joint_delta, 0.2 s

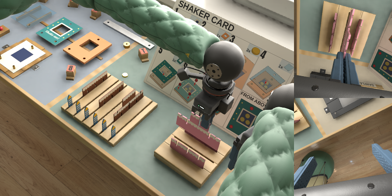R joints -9 117 16 106 117 -88 21, 634 -577 283, 0 0 -100, 0 -100 0, 110. L joints 107 -8 -99 69 -71 86 -2, 749 -349 161, 0 1 -100, 98 22 0, 3. Torso joints 466. Camera 223 -719 903, 45 52 -73, 79 -61 5

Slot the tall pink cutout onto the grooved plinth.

L493510501515491477511498
